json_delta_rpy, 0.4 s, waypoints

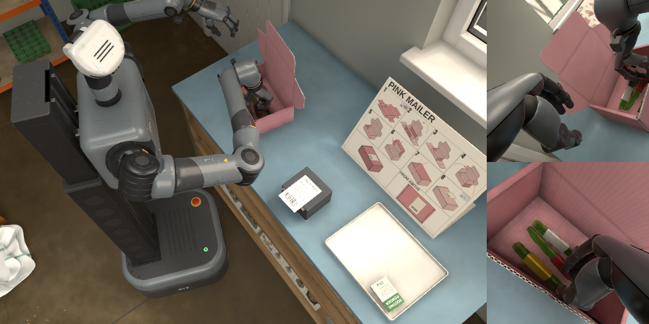R 457 165 47, -42 -7 -91, 89 17 -42, 22, tips 17 30 123, 25 68 124, 6 68 124, -13 41 64. L 422 384 223, 25 0 -97, -88 42 -22, 38, tips 17 -20 123, 26 -74 125, 6 -74 124, -13 -40 67. Base. Camera 279 -788 1288, 6 51 -86, 97 -24 -7

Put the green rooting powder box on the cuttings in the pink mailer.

{"right": {"position": {"x": 10.6, "y": -49.2, "z": 82.6}, "rotation": {"roll": 1.1, "pitch": -6.9, "yaw": 0.4}, "grip": 0.20, "thumb": {"thumb_x": -0.3, "thumb_y": -1.0, "thumb_z": 0.1}, "index": {"index_x": -0.8, "index_y": -3.6, "index_z": 0.9}, "middle": {"middle_x": 0.0, "middle_y": -3.5, "middle_z": 1.3}, "ring": {"ring_x": -0.1, "ring_y": -0.2, "ring_z": 2.0}}, "left": {"position": {"x": 0.6, "y": 0.0, "z": 0.0}, "grip": 0.40, "thumb": {"thumb_x": -0.3, "thumb_y": -0.1, "thumb_z": -0.1}, "index": {"index_x": 0.0, "index_y": 0.1, "index_z": 0.5}, "middle": {"middle_x": 0.0, "middle_y": -0.6, "middle_z": 0.1}, "ring": {"ring_x": 0.0, "ring_y": 0.0, "ring_z": 0.1}}, "base": {"forward": 0.1, "left": 0.0, "turn_left": 0.0}}
